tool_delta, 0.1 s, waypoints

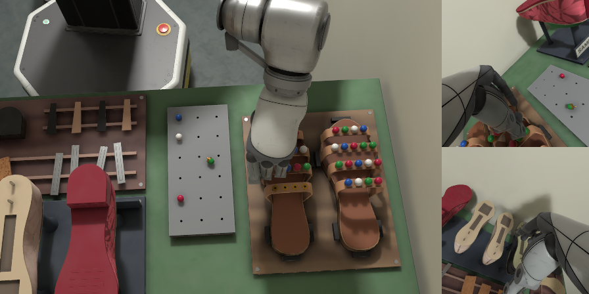R -406 538 266, 0 100 0, -9 0 -100, 104, tips 9 -10 133, 25 112 135, 7 113 135, -11 113 131. L 51 756 273, -1 100 -7, 20 7 98, 4, tips 17 -35 122, 18 -66 124, 7 -46 76, -11 -43 71. Base. Camera 839, -1 93 37, 100 2 0

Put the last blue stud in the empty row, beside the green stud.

R499498499500500500500 L554530511501500500502t500501500i499499500m500499503r500500500 B500500500
